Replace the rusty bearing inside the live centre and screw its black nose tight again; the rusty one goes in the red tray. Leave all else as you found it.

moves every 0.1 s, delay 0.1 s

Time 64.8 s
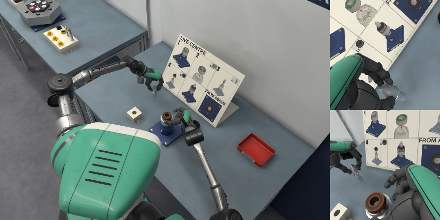C553 R507758442432558545556500583033t515513624i515580626m506544575r490540566l479539559e552752321 L489767491500600500405500469018t515471624i525439625m506438625r490457556l478458551e398706436

R492507505t500509500i500489500
R497503502t500508500i500495500
Rt500501499i500495499m500500499
Rt500509498i501487497m500500497r500500497l500501498
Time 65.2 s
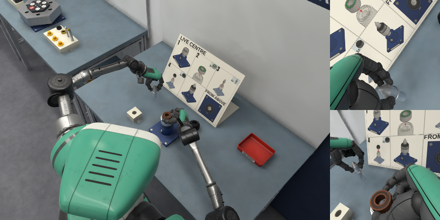C553 R505760444432557546556500583024t516519625i515574626m506544574r490540566l479539559e550752322 L489767491500600500405500469018t515471624i525439625m506438625r490457556l478458551e398706436

Rt500518495i502479494
Rt500519496i502479495m500500497r500500497l501500497
Rt501522495i503478494m500500497r500500497l501501498
Rt501521495m500500497r500500497l501501498
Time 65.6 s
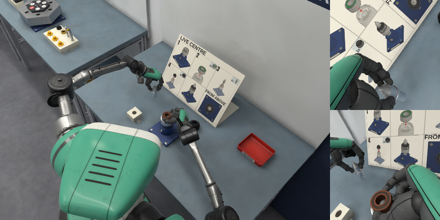C553 R505760444432557546556499583022t516521624i516571625m506544571r490540563l479540556e550752322 L489767491500600500405500469018t515471624i525439625m506438625r490457556l478458551e398706436

Rt501522495i502478494m500500497r500500497l500500498
Rm500500497r500500497l500500498
hold
Rm500500497r500501497l500501498
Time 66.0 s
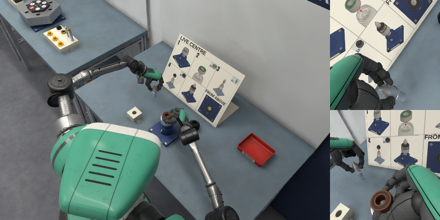C553 R505759444432557546556499583021t515521624i515571625m506544567r490540560l479540554e550753322 L489767491500600500405500469018t515471624i525439625m506438625r490457556l478458551e398706436

R499501499
Rm500500497r500501498l500501498
R499498499
R500494499
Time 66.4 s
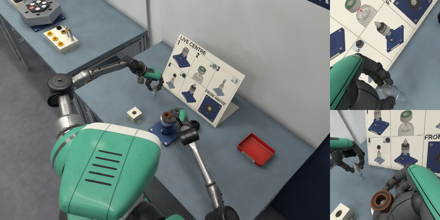C553 R505759444432557546556500583021t515521624i515572625m506544564r490541557l478541552e550752322 L489767491500600500405500469018t515471624i525439625m506438625r490457556l478458551e398706436

R504487498499501500500t502521495i503477494m500501499r500501499
R512481496498502499500t502514497i502484497
R527483491496505498500t502508499i502490499l500501499e510491495
R541488487493509497500t502510498i502489498r499501499
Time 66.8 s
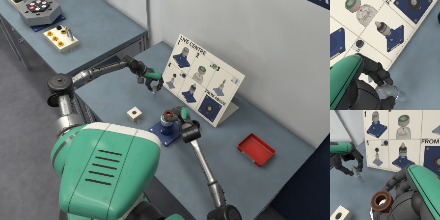C553 R510754443435560546559501581022t515521624i515572625m506545563r490542556l478542551e553750322 L488767491500600500405500469018t515471624i525439625m506438625r490457556l478458551e398706436

R554496484491512496500t501512498i502486497
R561499482491513495500t501515497i502484496
R564502481491514495500t501518496i502482495
R564503481492515495500t502520495i503480494
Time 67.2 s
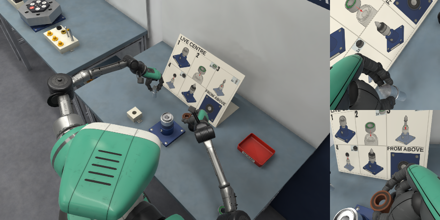C553 R534753436447569549573507568022t515520624i515571625m506545563r490543556l478542550e560745315 L489767491500600500405500469018t515471624i525439625m506438625r490457556l478458551e399706436

R563503481492516495500t502522494i503478493
R563503481493516495500e510493486
R564502481494516495500i502478494
R564504481494516495500
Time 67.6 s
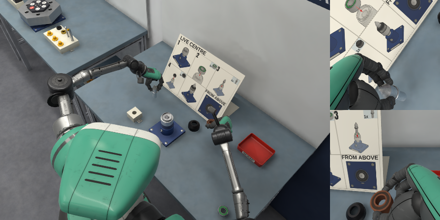C553 R561755428464577552587507550022t515520624i516571625m506545563r490543556l478542550e565742309 L488767491500600500405500469018t515471624i525439625m506438625r490457556l478458551e398706436

R563506482495516495500
R561511482496517495500
R560517482497517496500
R557522483498516496500
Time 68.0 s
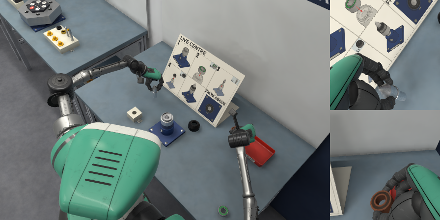C553 R587759421481582554596504528022t515521624i515571625m506545563r490543556l478542550e567739304 L489767491500600500405500469018t515471624i525439625m506438625r490457556l478458551e398706436

R550526485499514496500
R539526488500511497500
R524521492500507498500
R512514495500504499500
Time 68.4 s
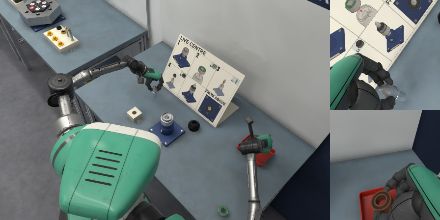C553 R605770416492583556599501512022t515521624i515571625m506545563r490543556l478542550e567741303 L489767491500600500405500469018t515471624i525439625m506438625r490457556l478458551e398706436

R503507498
hold
R499499500500500499500
hold
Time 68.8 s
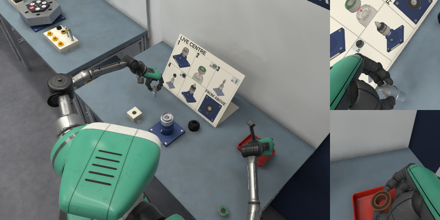C553 R606772416494583556599500511022t515521624i515571625m506545563r490543556l478542550e567741302 L489767491500600500405500469018t515471624i525439625m506438625r490457556l478458551e398706436

hold
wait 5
R502505499
R505512498
R506523498 Lt503478492i497511496
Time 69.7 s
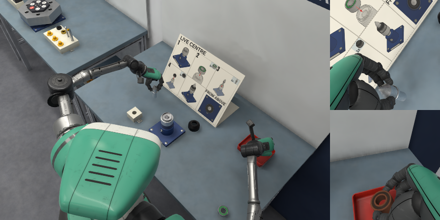C553 R606773416494583556599500511022t515521624i515571625m506545563r490543556l478542550e566742302 L489767491500600500405500469018t515471624i525439625m506438625r490457556l478458551e398706436

R505529498e493511501
R503528499e493512502
R501522499
R500514499
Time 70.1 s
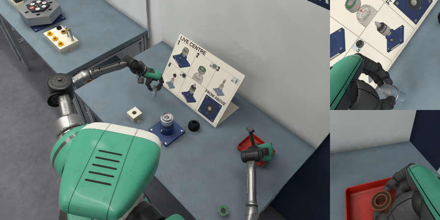C553 R608784416494583556599500511022t515521624i515571625m506545563r490543556l478542550e564746303 L489767491500600500405500469018t515471624i523439625m506438625r490457556l478458551e398706436

R499507499
R500503499 Lt503477492i498512496m500512495
hold
R500501500
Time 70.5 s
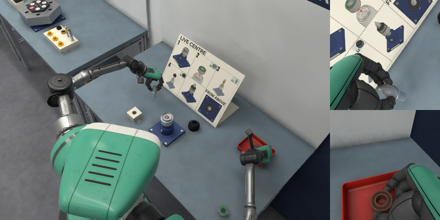C553 R608786415494583556599499511022t516521624i515571625m506545563r490543556l478542550e564746303 L489767491500600500405500469018t515471624i524439625m507438625r490457556l478458551e398706436

hold
Rt501516497i503483496
Rt500505499i501494499 Lt501478492m499511495
R500498500t500499500i500501500
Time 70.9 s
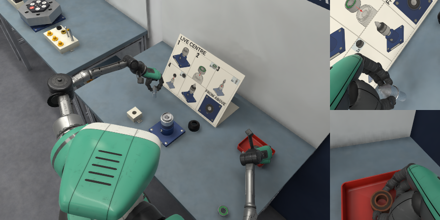C553 R608787415494583556599499511022t515521624i516571625m506545563r490543556l478542550e564747303 L489767491500600500405500469018t516471624i524438625m507438625r490457556l478458551e398706436

R500494500t500499500i499501500
R500488498t500499500i499502500
R499477493t501498500i500502500
R496469487501498501500t500495500i500506500m500500502r500499501l500499501
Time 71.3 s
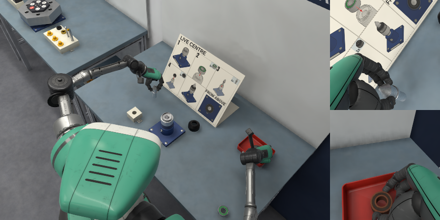C553 R608784415494583556599499511025t515519624i515574626m506545563r490543556l478542550e565745301 L489767491500600500405500469018t515471624i524439625m506438625r490457556l478458551e398706436

R490471473501496502500t500490500i500511500m500499506r501497503l501498503
R483479460502493502500t499487500i500514500m500498507r500498506l501498506
R476488448503491502500m500499507l500499503
R471494442504489503500t500494500m500500506r500500503l501498503
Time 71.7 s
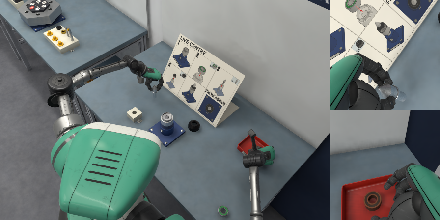C553 R603773403490581557598501517042t515508624i515586626m506543569r490540560l478540555e568742283 L489767491500600500405500469018t515471624i524439625m506438625r490457556l478458551e398706436

R468499439505488504500r500500502l501498503
R468500438506488504500r500500502l501499504
R468499438506489503500r500500502
R468499439506489503500r500500502
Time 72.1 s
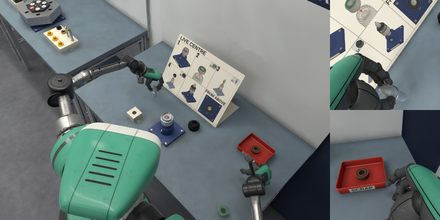C553 R590773379478577560595502532047t515504624i515589626m506544574r490540563l479539558e564731253 L489767491500600500405500469018t515471624i524439625m506438625r490457556l478458551e398706436

R468499439506489504500r500500502
R469500439506489503500r500500502
R469499441507489503500
R469500444507490503500
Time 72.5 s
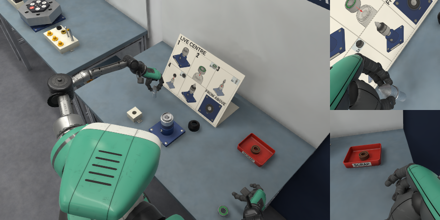C553 R578772354467571562589501545047t515504624i515589626m506544574r490540566l479539559e554704235 L489767491500600500405500469018t515471624i524439625m506438625r490457556l478458551e398706436

R471502451506491503500
R474506460505492503500e471483480
R481509474504495502500e484492490
R489509488502497501500e495499497
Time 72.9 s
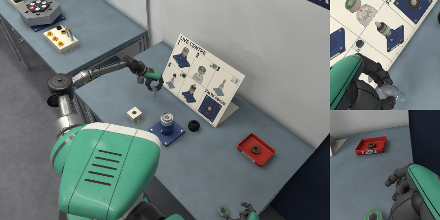C553 R567773336458565563583500555047t515504624i515589626m506544574r490540566l479539559e543696227 L488767491500600500405500469018t515471624i524439625m506438625r490457556l478458551e398706436

R494506498
R497503500500499501500 Lt500478493i498511496
hold
hold
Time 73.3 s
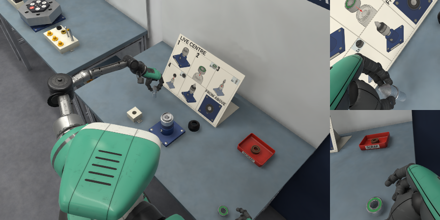C553 R565775335457564563583500556047t515504624i515589626m506544574r490540566l479539559e543697227 L489767491500600500405500469018t515471624i523439625m506438625r490457556l478458551e399706436

hold
hold
R501500500
R501501499
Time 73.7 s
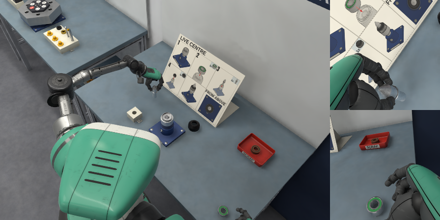C553 R565775335457564563583500556047t515504624i515589626m506544574r490540566l479539559e543696227 L489767491500600500405500469018t514471624i523439625m506438625r490457556l478458551e399706436

hold
R500500499
hold
R500500500t500503500i500499500
R499504504t500506500i500496500
R498508508
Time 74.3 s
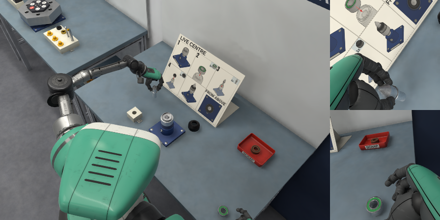C553 R565776335457564563583500556044t515506624i515588626m506544574r490540566l479539559e543697227 L488767491500600500405500469018t514471624i523439625m506438625r490457556l478458551e399706436

R497512511t500504500i500496500 Lt502478492
R497514511t500502500
R496515511t500509500i501492500m500500499r500500499l500500499
R496515511t500501500i501500500m500500501r500501500l500500501
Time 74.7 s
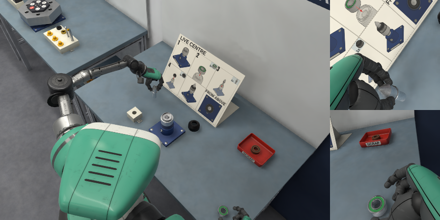C553 R564782340456564564583500557037t515511624i515583626m506544574r490540566l479539559e545707227 L489767491500600500405500469018t514471624i523439625m506438625r490457556l478458551e399706436

R496515509t500499500i500500499r500500501
R496514508i500503500m500500501r500500501l500500501
R497512506
R498508504
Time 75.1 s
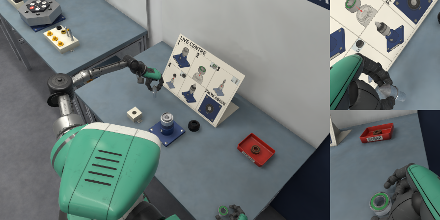C553 R562787344456563564582500557038t515511624i515584625m506544575r490540566l478539560e546716228 L489767491500600500405500469018t514471624i523439625m506438625r490457556l478458551e399706436

R499504501
hold
hold
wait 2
Rt500502500i500499500
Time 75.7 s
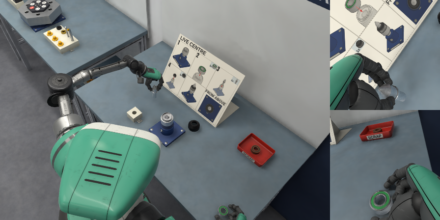C553 R562789344456564564583500556038t515511624i515584626m506544575r490540566l478539560e546717228 L489767491500600500405500469018t514471624i523439625m506438625r490457556l478458551e398706436

R499500500t500508500i500493500
R498500500t500513500i500488500
Ri500489500
Rt500501500i500498500
Rt500506499i500492498m500500498r500500498l501500498
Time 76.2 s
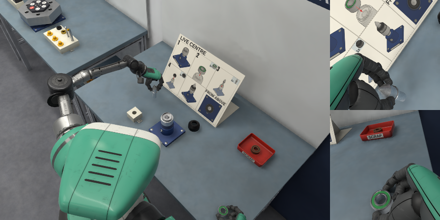C553 R561789344456564563582500557023t515521624i515574626m506544575r490540566l478539560e546717228 L489767491500600500405500469018t514471624i523439625m506438625r490457556l478458551e399706436

Rt501515497i501483496m500500497r500500497l501500497
R500499500t501521495i502478494m500500497r500500497
R500495500t502521495i503480495m500500497r500500497l501500497
R499489501t502524494i503478494m500500497r500500497 Lt503477492m499512494
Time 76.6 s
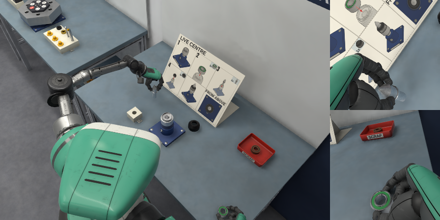C553 R562788344456564564583500556021t515521624i515572625m506544572r490540564l479539557e546717228 L489767491500600500405500469018t514471624i523439625m506438625r490457556l478458551e399706436

R497479506501499500500m500500497r500500497l501500497e506483502 Le500500501
R494471513500497500500t502523494m500500497r500500497e510479506 Le500500501
R486466526500494501500m500500497r500500497l500500498
R480467537500492501500 Lt502475491i498512496
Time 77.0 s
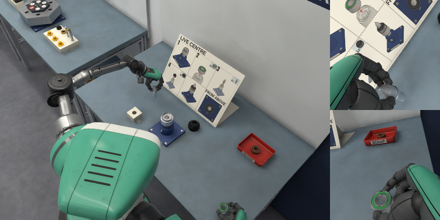C553 R560779347455564562581500558021t515522624i515572625m506544568r490540560l480539554e549710230 L489767491500600500405500469018t515471624i523439625m506438625r490457556l478458551e399706436

R475467547500490500500m500500497r500501498l500501498
R474469550500489500500
R473469551501488500500e532512539
R474470551501489500500m500501498r499501499l500501499
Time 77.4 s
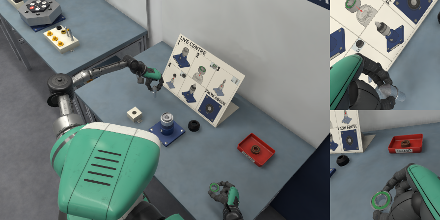C553 R549767366446563555572501569021t515522624i514572625m506544565r490541558l479540552e562713244 L489767491500600500405500469018t515471624i523439625m506438625r490457556l478458551e398706436

R473471551501489501500
R474470552502489501500
R473474551502491501500r500501499l500501499
R472479552502493501500
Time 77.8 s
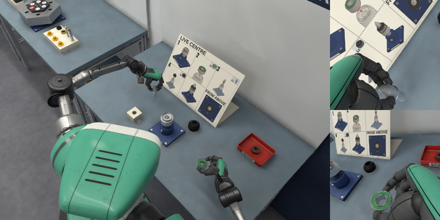C553 R538755387437562546560501580022t515522624i514572625m506545563r490541557l479541552e572716266 L489767491500600500405500469018t515471624i523439625m506438625r490457556l478458551e398706436

R471485554e512506564
R470490555501499500500 Lt501476491
R469494556
R469496556
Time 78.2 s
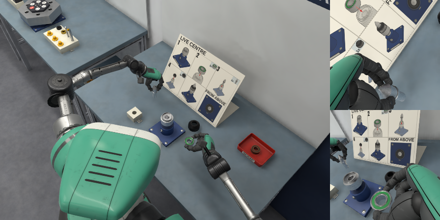C553 R525749409434561543555501584022t515522624i514572625m506545563r490542556l478542551e575720292 L489767491500600500405500469018t515471624i523439625m506438625r490457556l478458551e398706436

R469496556
R470496556
R473498551e479502555
R476502544e479500546
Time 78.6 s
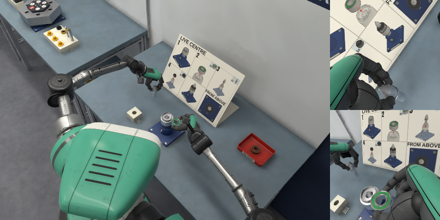C553 R512748432433561543555501584022t515522624i514572625m506545563r490542556l478542551e568722317 L489767491500600500405500469018t514471624i523438625m506438625r490457556l478458551e398706436

R484508530e483504530
R492515517
R499514506
R500512501
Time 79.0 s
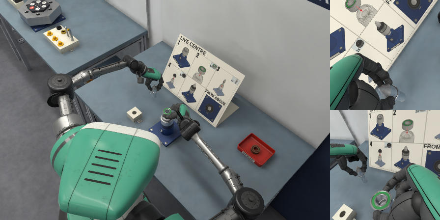C553 R505752443434561543555501583022t515522624i514572625m506545563r490542556l478542551e563724326 L488767491500600500405500469018t514471624i523438625m506438625r490457556l478458551e398706436

hold
Rt501523494r500501499
hold
hold
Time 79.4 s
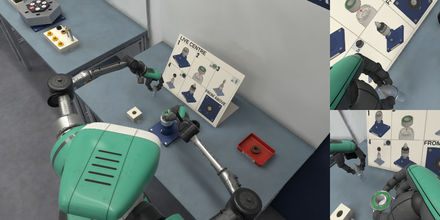C553 R505754444434561544556500583022t515522624i514572625m506545563r490542556l478542551e562726326 L489767491500600500405500469018t514471624i523438625m506438625r490457556l478458551e398706436

Re499506499
Re495519498
Re491530497
Re487535497
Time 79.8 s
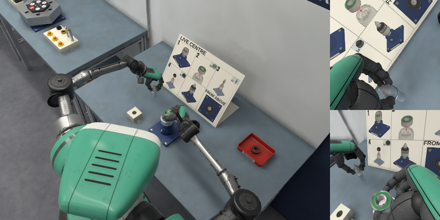C553 R506754443434561544556500583021t514522624i514572625m506545563r490543556l478542551e561732325 L489767491500600500405500469018t514471624i523438625m506438625r490457556l478458551e398706436

R500499500e485535497
Re482534498
Re480533498
Re484523499
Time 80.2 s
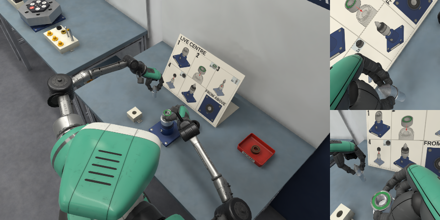C553 R506754444434561544556500583021t514522624i514572625m506545563r490543556l478542551e554746324 L489767491500600500405500469018t514471624i523438625m506438625r490457556l478458551e398706436

hold
hold
hold
hold
R499501500
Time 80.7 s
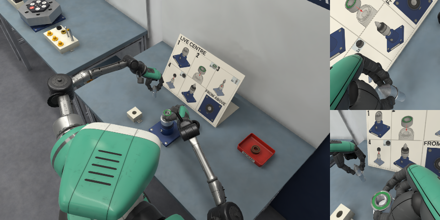C553 R506754444434561544556500583021t514522624i514572625m506545563r490543556l478542551e552748324 L489767491500600500405500469018t514471624i523438625m506438625r490457556l478458551e398706436

R498502500
R498504500
R500504499
R500505499
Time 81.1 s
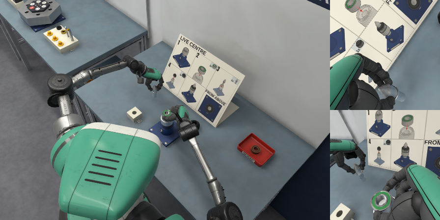C553 R505756444434561544556500583021t514522624i514572625m506545563r490543556l478542551e552749324 L489767491500600500405500469018t514471624i523438625m506438625r490457556l478458551e398706436

R500505499
R500505500
R500504500
R500505499
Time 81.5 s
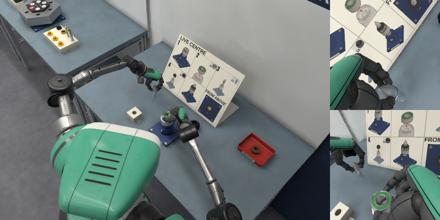C553 R505758444434561544556500583021t514522624i514572625m506545563r490543556l478542551e551750324 L489767491500600500405500469018t514471624i523438625m506438625r490457556l478458551e398706436

R500505499
R500505499
Lt500476491m500512495
hold
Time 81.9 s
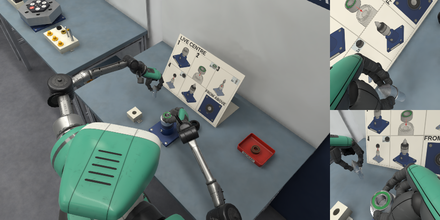C553 R505759444434561544556500583021t514522624i515572625m506545563r490543556l478542551e551750323 L489767491500600500405500469018t514471624i523438625m506438625r490457556l478458551e398706436

hold
R500501499t501513497i502487498 L502493495500497500500
R500500498t500501500i500499500 L504486488500492500500
R502497497t500499500i500501500 L506475478500486500500t503477492
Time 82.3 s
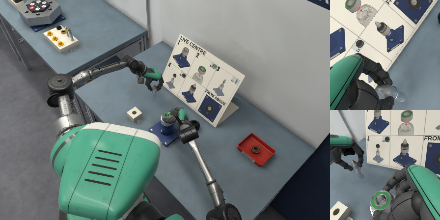C553 R505759444434561544556500583022t515522624i515573625m506545563r490543556l478542551e551750323 L489766490500600500406500467018t512470623i523439625m506437626r490457556l478458551e397706435

R506493495t500498500i500501500 L508467471500482500500
R514485488t500498500i500501500 L511460466500479500500
R522478479t500497500i500502500 L512459463500477500500
R531477467t500492500i500507500m500499504r500498502l500499501 L513459461500476500500
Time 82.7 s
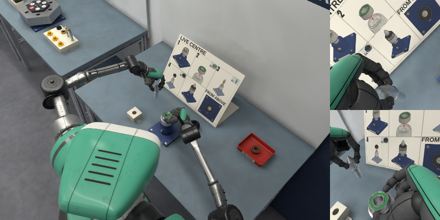C553 R509755441434561544556500583025t515520624i515575625m506545563r490543556l478542551e555748319 L492753478500600500417500444018t513471623i523439625m506437626r490457556l478458551e393704433

R536480457501499501500t500488500i500511500m500499506r500498506l500498505 L513462460500475500500e509486503
R540485448m500500506r500499505l500499504e523495445 L514470456500473500500e517482506
R540488444501499502500m500500506r500499503l501499506e520494439 L515478452499471500500
R540493442m500500505r500500505 L515489451499469501500
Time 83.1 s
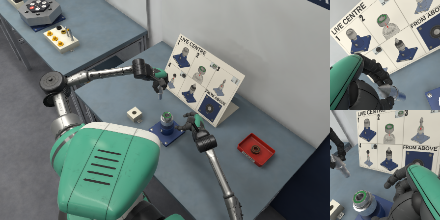C553 R524748423434560545556500583041t515508624i515585625m506544569r490541561l478540555e565746298 L497739461501600501443501418018t513471623i523439625m506437626r490457556l478458551e399698435

R541489444501499502500m500500504l501499504 L515493453500470501500
R539491445r500500504l500500502 L512502462500477501500t504478492
R536491449m500500501 L508506473499484501500
R527493461501499501500 L503508486499491501500
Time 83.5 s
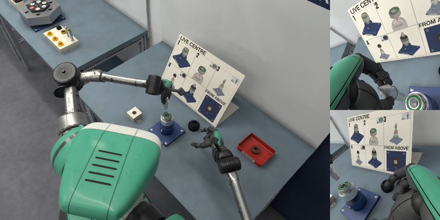C553 R540744400433558545556500583043t515507624i515586625m506544573r490540565l479539559e569738273 L503738445501600501476501403018t513471624i523439625m506437625r490457556l478458551e413692438

R518495474 L501507495
R509497487
hold
hold
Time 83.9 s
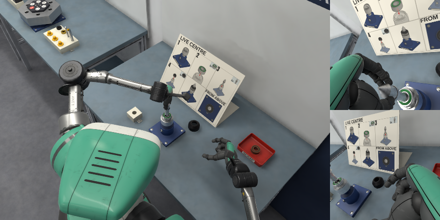C553 R547742391432557545555500583043t515507624i515586625m506544574r490540566l479539559e568734265 L503741443500600500482500402018t514471624i523439625m506437625r490457556l478458551e415692439

hold
hold
L500501500
L501503501
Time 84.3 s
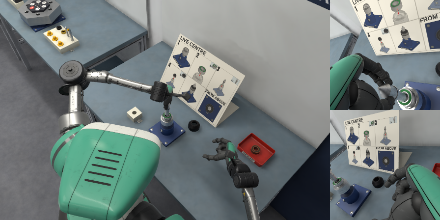C553 R547742391432557545555500583043t515507624i515586625m506544574r490540566l479539559e568734265 L503741443500600500481500402018t514471624i523439625m506437625r490457556l478458551e415692439

L501505501
L500505500
L500505500
L500505500
